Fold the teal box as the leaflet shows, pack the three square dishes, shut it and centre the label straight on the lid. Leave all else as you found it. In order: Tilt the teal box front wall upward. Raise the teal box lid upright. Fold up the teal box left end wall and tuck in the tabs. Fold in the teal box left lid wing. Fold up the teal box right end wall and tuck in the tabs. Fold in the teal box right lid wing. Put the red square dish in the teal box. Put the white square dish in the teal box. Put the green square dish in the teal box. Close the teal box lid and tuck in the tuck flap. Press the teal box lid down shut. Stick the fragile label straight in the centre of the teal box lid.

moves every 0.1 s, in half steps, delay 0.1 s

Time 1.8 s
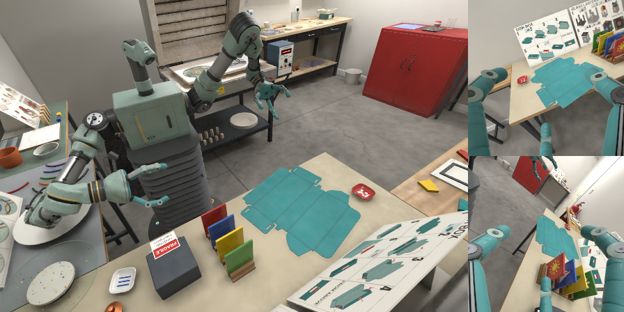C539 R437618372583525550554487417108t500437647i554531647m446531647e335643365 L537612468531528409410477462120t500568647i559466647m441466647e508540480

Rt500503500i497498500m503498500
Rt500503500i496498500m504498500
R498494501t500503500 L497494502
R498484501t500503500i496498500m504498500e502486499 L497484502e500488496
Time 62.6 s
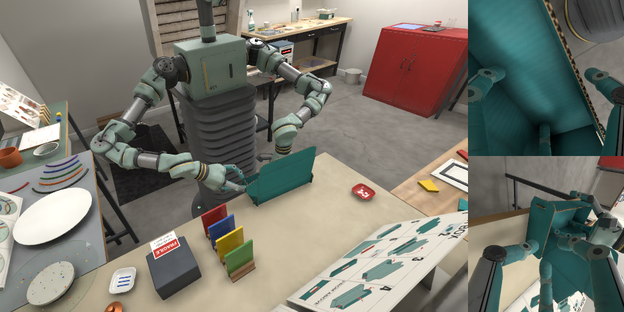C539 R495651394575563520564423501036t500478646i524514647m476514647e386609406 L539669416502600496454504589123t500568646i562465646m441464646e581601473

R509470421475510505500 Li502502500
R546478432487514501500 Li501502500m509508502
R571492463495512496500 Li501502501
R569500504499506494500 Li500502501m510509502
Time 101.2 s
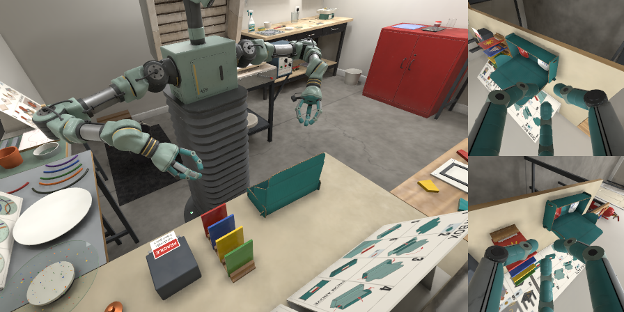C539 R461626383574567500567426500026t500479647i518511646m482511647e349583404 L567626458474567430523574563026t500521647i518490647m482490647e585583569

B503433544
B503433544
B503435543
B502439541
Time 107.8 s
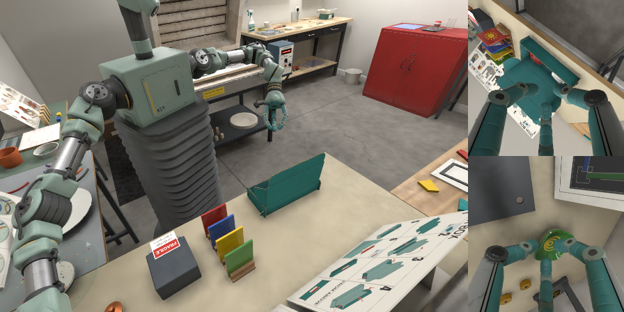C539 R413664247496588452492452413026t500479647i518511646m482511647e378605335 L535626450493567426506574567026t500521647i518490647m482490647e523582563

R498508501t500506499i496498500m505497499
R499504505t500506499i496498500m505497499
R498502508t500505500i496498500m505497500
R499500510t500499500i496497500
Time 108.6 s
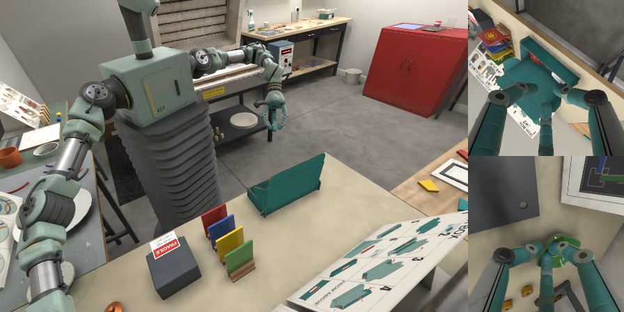C539 R414668247496587451493451413006t500488646i509506647m492506648e378606335 L535626451493567426506574567026t500521647i518490647m482490647e523582563

R498488504t500505498i492494495m508494494
R498476504t500515492i480487484m521486483
R498460504t500524485i470482472m531481471
R498446501t500526483i469482470m532481469
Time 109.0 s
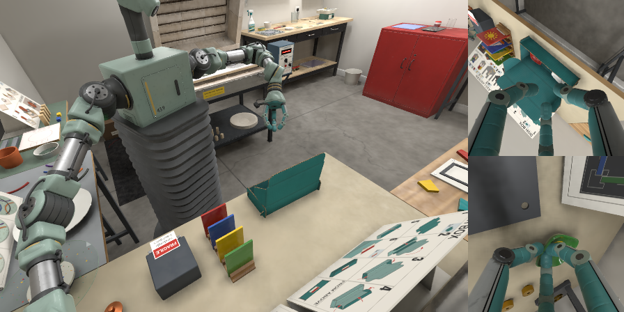C539 R414668248496587452493451413001t500488646i506503646m495503647e378606335 L535626450493567426506574567026t500521647i518490647m482490647e523582563

R499438503
R499438503
R499452503
hold
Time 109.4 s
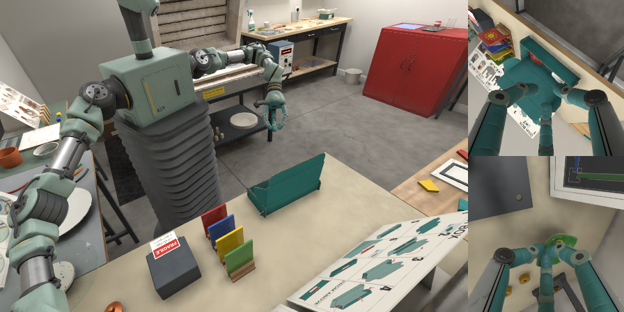C539 R414660248496587452493451413000t500490645i506503646m496503646e375603334 L535626450493567426506574567026t500521647i518490647m482490647e523582563

hold
hold
hold
hold
hold
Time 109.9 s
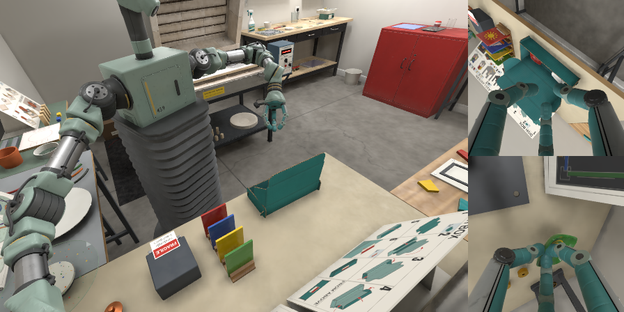C539 R414656248496587452493452413000t500490645i506503646m496503646e375602334 L535626450493567426506574567026t500521647i518490647m482490647e523582563

hold
R498496504
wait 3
R510458529499486498500e467482498
R521422557499472498500e436468500
R537392583499460498500
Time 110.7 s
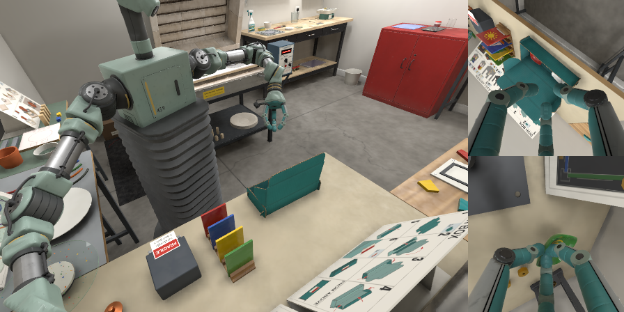C539 R414654249498587451495451413000t500490645i506503646m496503646e374602334 L535626450493567426506574567026t500521647i518490647m482490647e523582563

R547388597499458498500
R558392603501458497500
R567398604501458497500
R574404607501458497500
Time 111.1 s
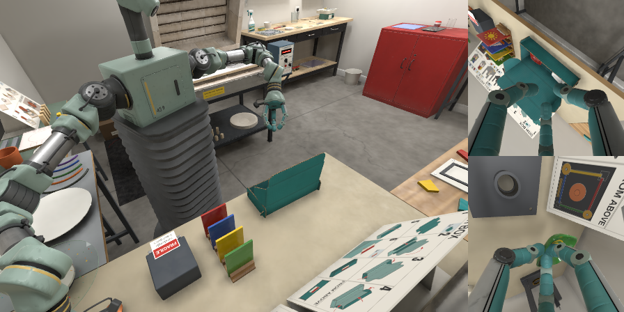C539 R422638263509587451513450414000t500490645i506503646m496503646e361595334 L535626451493567426506574567026t500521647i518490647m482490647e523582563

R578410607501460497500
R582416610501462497500
R585420610501462497500
R588424611500462496500
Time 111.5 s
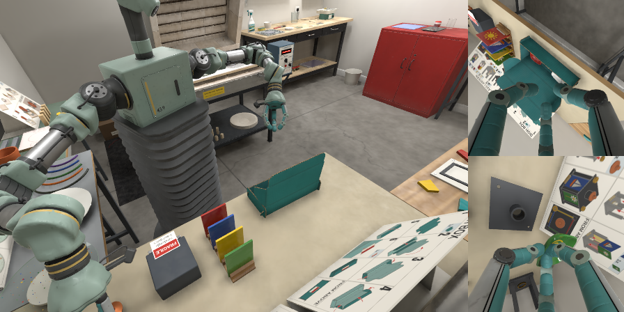C539 R434625279520587455530450419000t500490645i506503646m496503646e359591334 L535626450493567426506574567026t500521647i518490647m482490647e523583563

R590430612500462496500
R591434613501464497500
R593438612501464497500
R594442614499464498500
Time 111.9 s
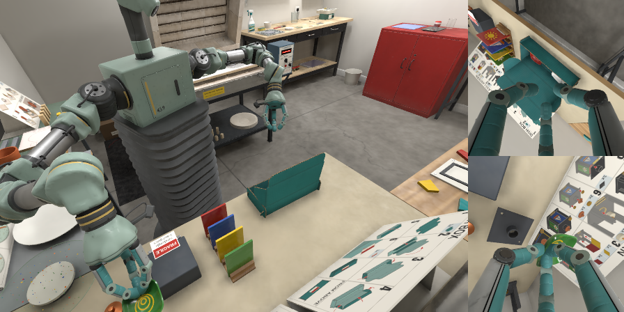C539 R449614296531586459544449426000t500490645i506503646m496503646e365589332 L535626451493567426506574567026t500521647i518490647m482490647e523582563

R594446614499464498500
R595450616499464498500
R597452615501466497500
R598456617500464496500e599490496
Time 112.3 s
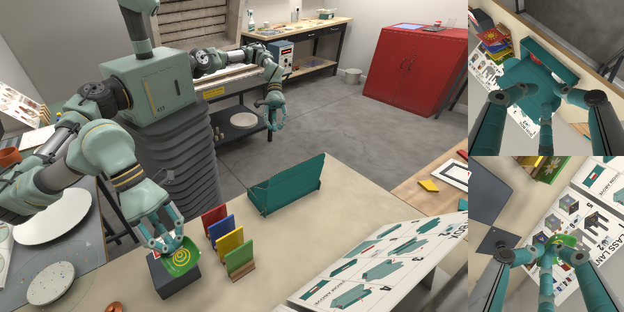C539 R464606314538586466557449436000t500490645i506503646m496503646e376586330 L535626451493567426506574567026t500521647i518490647m482490647e523582563

R598460617500464496500e604492500
R596464618500464496500e610494506
R596468618501464497500
R597472619501464497500
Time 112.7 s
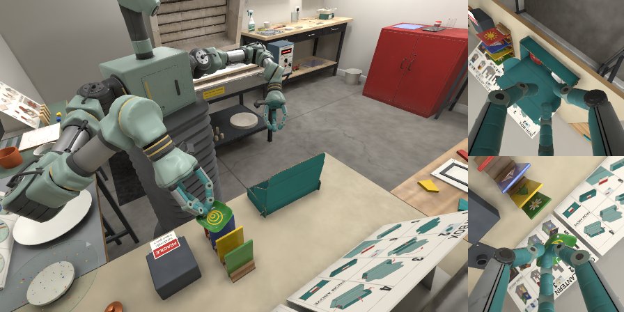C539 R479601332546585473567447448000t500490645i506503646m496503646e391584329 L535626451493567426506574567026t500521647i518490647m482490647e523582563

R597476619501462497500
R597482619500464496500e617498529
R597484619499468494500e622502538
R596492622497470495500e617508543
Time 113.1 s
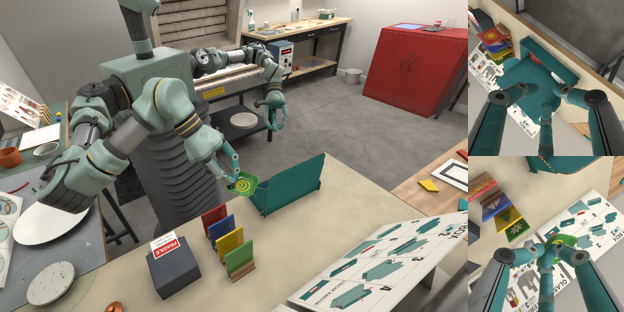C539 R493598348550584482575447460000t500490645i506503646m496503646e408582332 L535626451493567426506574567026t500521647i518490647m482490647e523582563

R596498622497472495500e617512550
R596504622497472495500e615520558
R594512621499470494500e609530564
R591522621499470494500e604542571
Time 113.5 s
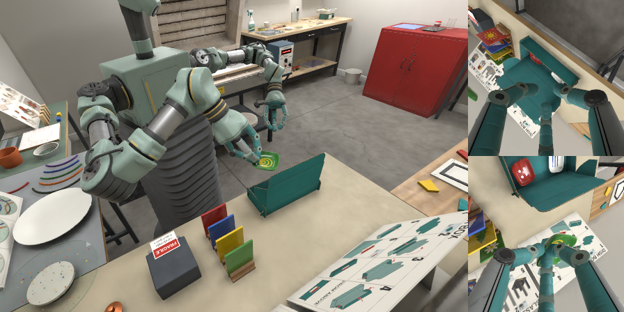C539 R511598369555583490579444474000t500490645i506503646m496503646e426583339 L535626451493567426506574567026t500521647i518490647m482490647e523582563

R590530619499468494500e599550579
R586544617499466494500e591564586
R584558613498464492500
R577576605498462492500
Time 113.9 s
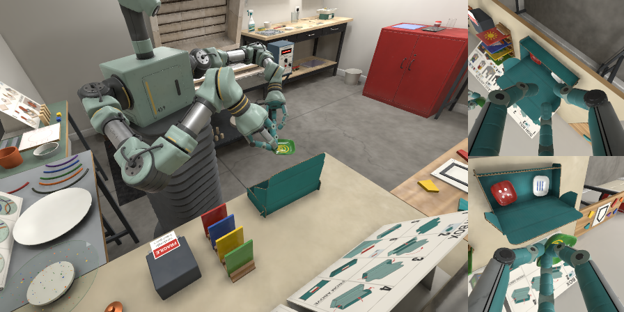C539 R525603388558582499581443489000t500490645i506503646m496503646e442589350 L535626451493567426506574567026t500521647i518490647m482490647e523582563

R571592595496462493500
R562608579496460493500
R553624564496460493500
R542636545498462492500
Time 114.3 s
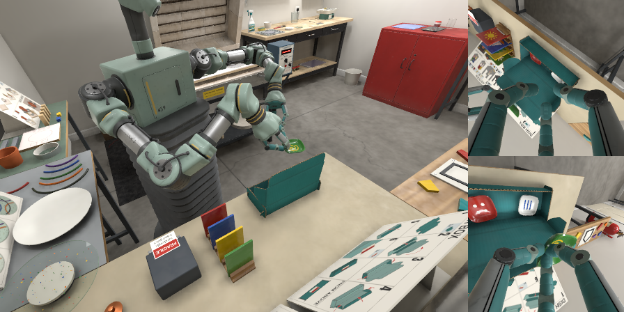C539 R537617403559580510580440506000t500490645i506503646m496503646e450603363 L535626451493567426506574567026t500521647i518490647m482490647e523582563

R532646528498464492500e478604554
R522650510498466492500
R513646495498468492500
R506608490
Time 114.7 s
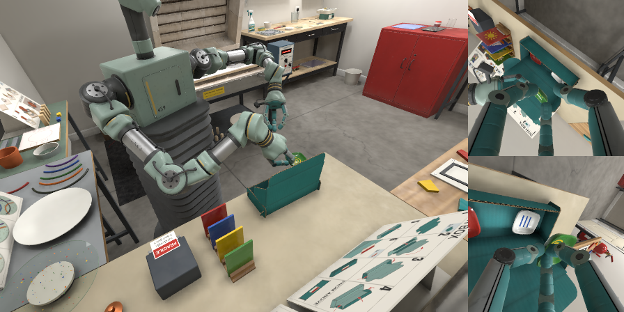C539 R543640408559578520575438522000t500490645i506503646m496503646e448618371 L535626451493567426506574567026t500521647i518490647m482490647e523582563

R499562491498488497500
hold
R497504499
hold
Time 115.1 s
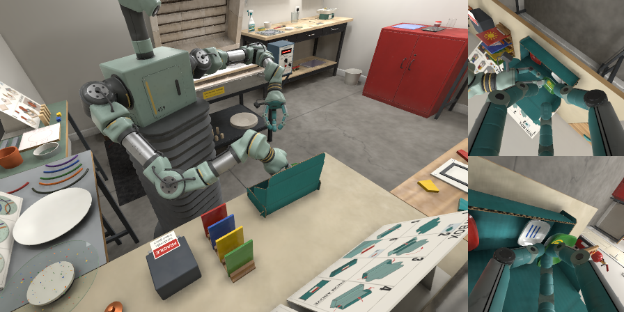C539 R544651407559577524572437528000t500490645i506503646m496503646e444625374 L535626451493567426506574567026t500521647i518490647m482490647e523582563

hold
R502522492500504500500
R507546484502510499500
R507568484
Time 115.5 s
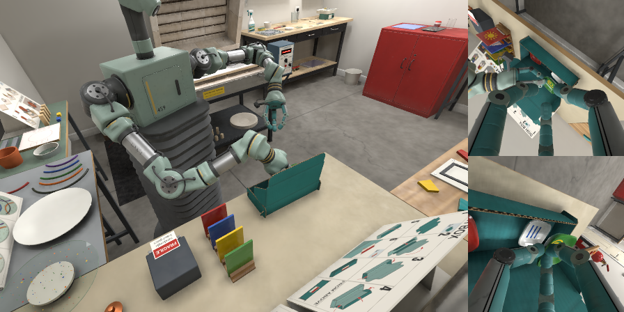C539 R544652406559578523572437528000t500490645i506503646m496503646e444625374 L535626451493567426506574567026t500521647i518490647m482490647e523582563

R505572488
R500560493
R498544497
R497524499
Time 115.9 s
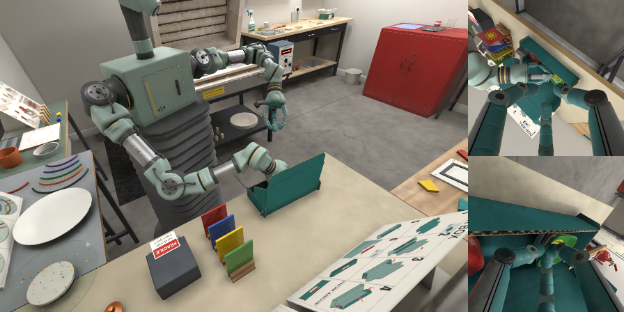C539 R545663404560577522573436525000t500490645i506503646m496503646e442630377 L535626451493567426506574567026t500521647i518490647m482490647e523582563

hold
hold
hold
hold
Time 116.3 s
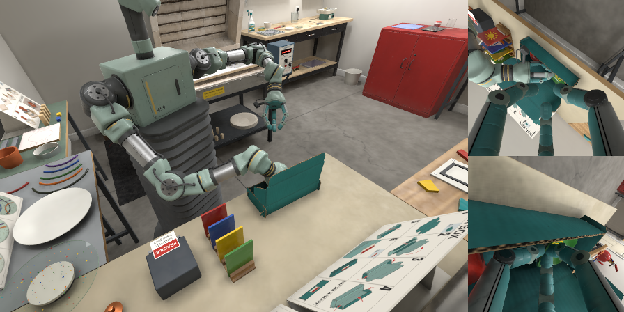C539 R545665404560577522573436525000t500490645i506504646m496504646e442631377 L535626451493567426506574566026t500521647i518490647m482490647e523582563

Rt500522486i472483474m529482473
Rt500510495i486492491m514491490
Rt500499500i500500501m500500501
Rt500498500i501501500m499501500
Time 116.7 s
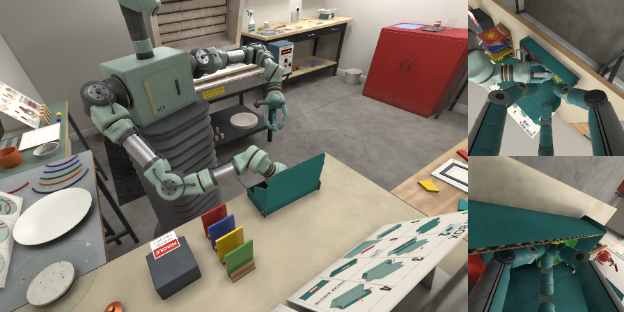C539 R545665404560577522573436525000t500490645i506504646m495504646e442631377 L535626451493567426506574566026t500521647i518490647m482490647e523582563

Rt500497500i502501499m498501499
Rt500497500i503501499m497501499
Rt500492501i508503500m491504500
Rt500490501i509504500m490504500
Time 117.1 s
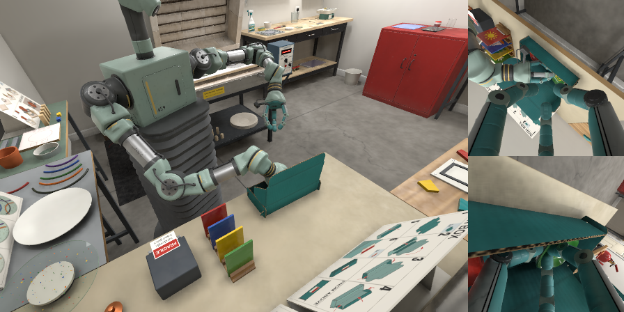C539 R545665404560577522573436525007t500486645i509506646m493506646e442631377 L535626451493567426506574567026t500521647i518490647m482490647e523582563

Rt500492501i509503500m490503500
Rt500499501i507502501m495501501
Rt500503501i505501501m499500501
hold
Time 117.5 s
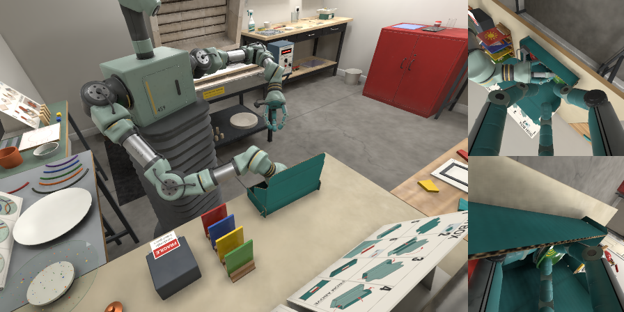C539 R545666404560577522573436525025t500478646i518510646m483510647e442631378 L535626451493567426506574566026t500521647i518490647m482490647e523582563

Rt500502500
hold
Ri500499501
hold
R498494501i499499500m499500499
R501494502
R501492502i498499500m499500500
R501492502i498499500
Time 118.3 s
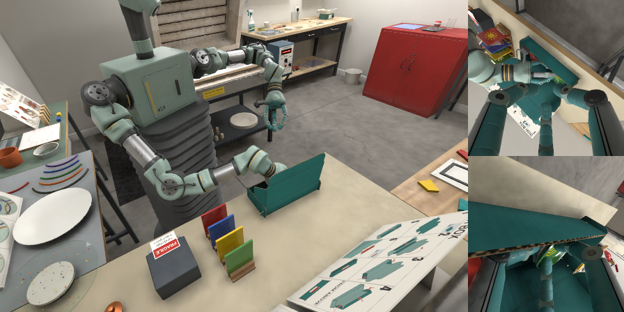C539 R545665404560577522573436525023t500481647i519510647m484510646e442631378 L535626451493567426506574566026t500521647i518490647m482490647e523582563

R498492501
R497492499
R495490499
R489472502
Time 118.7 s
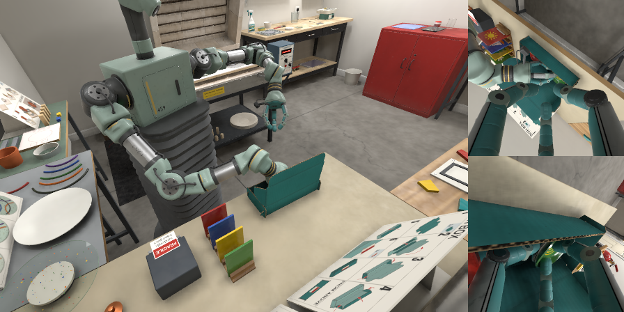C539 R546665404560577522573436525023t500481647i517509647m483510647e442630378 L535626451493567426506574566026t500521647i518490647m482490647e523582563

R485444506
R484418512
R482404513
R485420511
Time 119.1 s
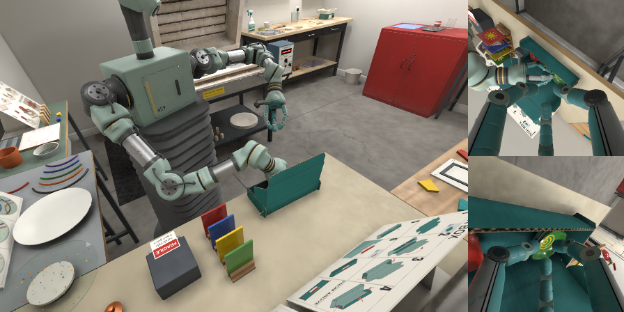C539 R545659405560577522573436525022t500481647i517509647m483510647e442629376 L535626451493567426506574566026t500521647i518490647m482490647e523582563

R490448506
hold
hold
hold
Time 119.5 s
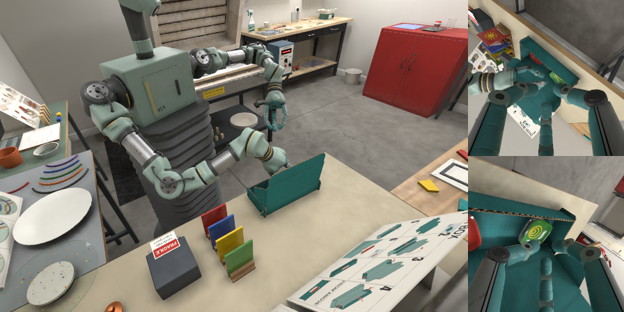C539 R543649406560577522573436525022t500481647i517509647m483510647e444625373 L535626451493567426506574566026t500521647i518490647m482490647e523582563

hold
hold
hold
R495498499
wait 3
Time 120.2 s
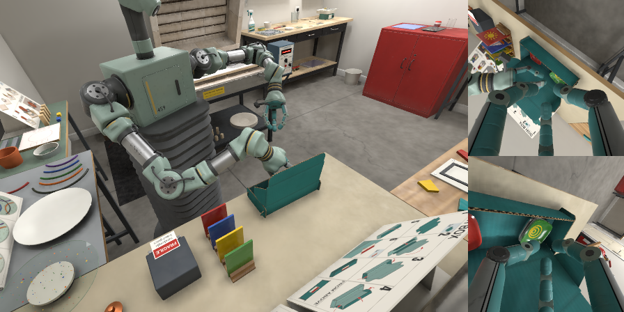C539 R543649406560577522573436525022t500481647i517509647m483510647e444625373 L535626451493567426506574566026t500521647i518490647m482490647e523582563

R483454491499502498500t500499500i501501500m499500500
R467412482500502496500t500498500m499501500
R440382465501504495500
R416384451503502494500e460466426
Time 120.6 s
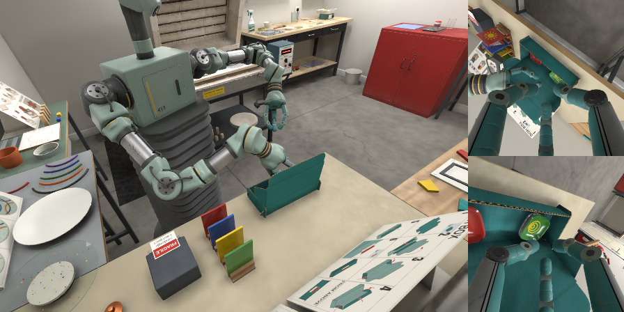C539 R541642405561576521572436524024t500480647i517510647m482510647e443624371 L535626451493567426506574566026t500521647i518490647m482490647e523582563

R395404438501502495500
R381422430501502495500
R373438425501502495500
R368452424501502495500
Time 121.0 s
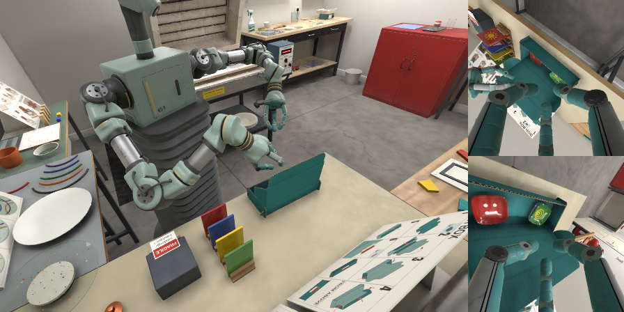C539 R526627396564574521571433523025t500479647i518510647m482511647e435619359 L535626451493567426506574566026t500521647i518490647m482490647e523583563

R364462422e375488424
R362472421502502496500
R362478421502502496500
R361486419502502496500
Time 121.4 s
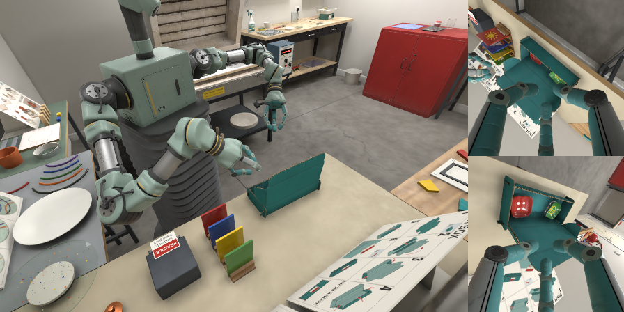C539 R506622383566572521569431521025t500479647i518510647m482511647e416616346 L535626451493567426506574566026t500521647i518490647m482490647e523582563

R361492419501502497500e337490463
R361496419501502497500e331490476
R362500421500502496500
R363506420501502495500
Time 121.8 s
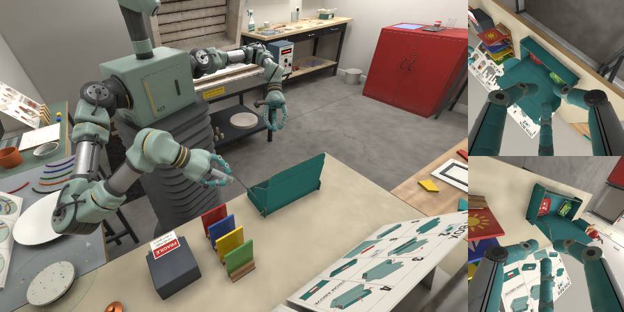C539 R487620372568571520568429520025t500479647i518510647m482511647e391615339 L535626451493567426506574566026t500521647i518490647m482490647e523582563

R363512420501502495500
R363516420501502495500e314462527
R364524422501502495500e317448539
R372528426501502495500e325418541
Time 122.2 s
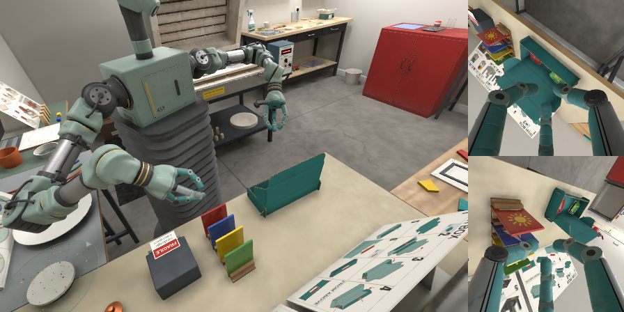C539 R464622358570568520566427518025t500479647i518510647m482511647e362611340 L535626451493567426506574566026t500521647i518490647m482490647e523582563

R406522446e376420530
hold
R480504489
hold
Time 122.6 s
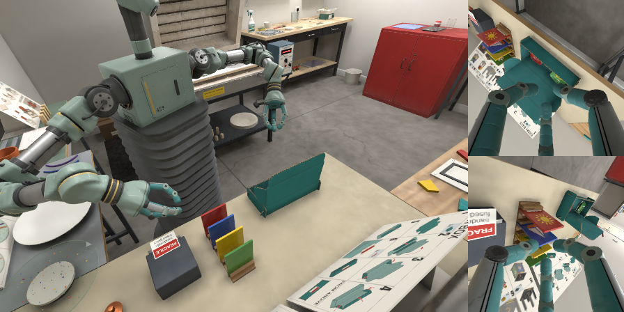C539 R450626350572567520564425517025t500479647i518510647m482511647e339600345 L535626451493567426506574566026t500521647i518490647m482490647e523582563

hold
hold
hold
hold
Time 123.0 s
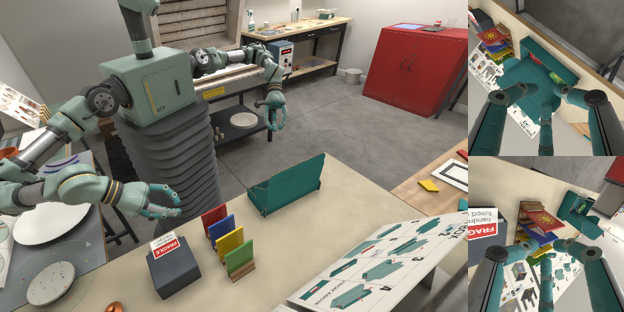C539 R450626350572567520565426517025t500479647i518510647m482511647e339599345 L535626450493567426506574567026t500521647i518490647m482490647e523583563

R497498502
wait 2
R497498502 B500502498
B500509494
R498498504 B501520486
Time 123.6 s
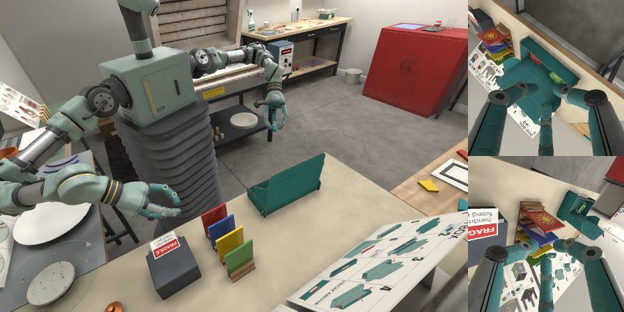C539 R450626350572567520565426517025t500479647i518510647m482511647e339599346 L535626450493567426506574567026t500521647i518490647m482490647e523583563

B501532479
B502542471
B502551466
B503558461
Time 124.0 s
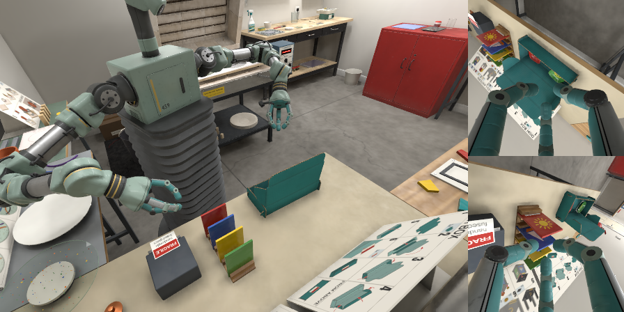C539 R450626356573567516565425513025t500479647i518510647m482511647e340599358 L541626452489567427510574566026t500521647i518490647m482490647e536582565

B503563457
B504566454
B504568454
B504567455
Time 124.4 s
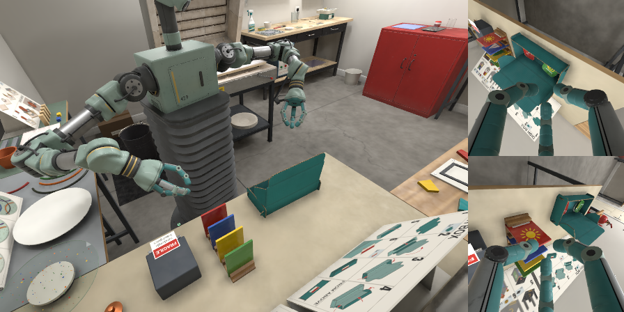C539 R455626370574567507567426506025t500479647i518510647m482511647e344599385 L556626455481567428517574565026t500521647i518490647m482490647e564583567

B503565456
B503560459
B503554463
B502545469
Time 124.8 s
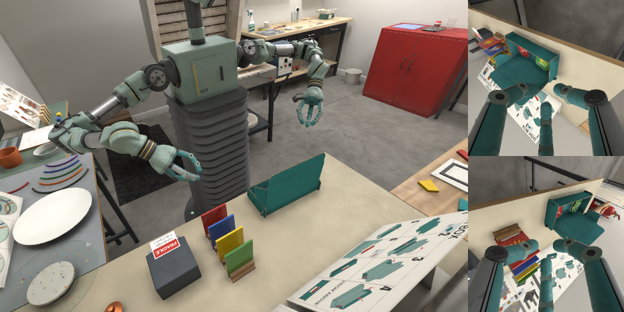C539 R461626385574567498567426497025t500479647i518510647m482511647e353599413 L572627456472567431525575562026t500521647i518490647m482490647e593583567

B501536475
B501525483
B501514490
hold
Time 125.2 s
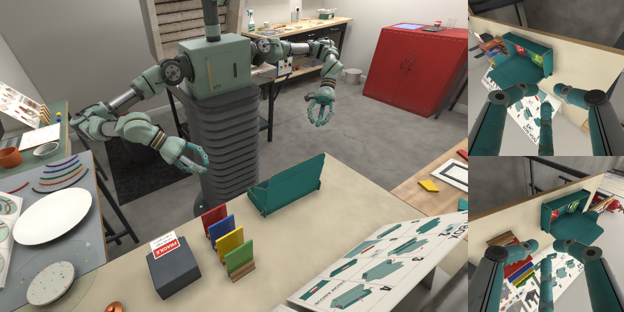C539 R466626393574567492567426493025t500479647i518510647m482511647e360599429 L581627456467567433529575560026t500521647i518490647m482490647e611583564

hold
hold
hold
hold
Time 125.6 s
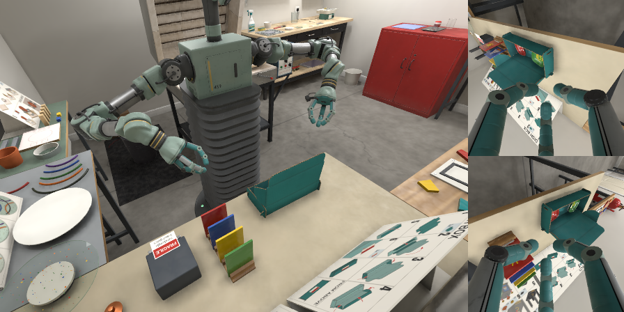C539 R465626393574567492566426492025t500479647i518510647m482511647e360599430 L581626455467567434530574560026t500521647i518490647m482490647e612583564

hold
hold
hold
hold
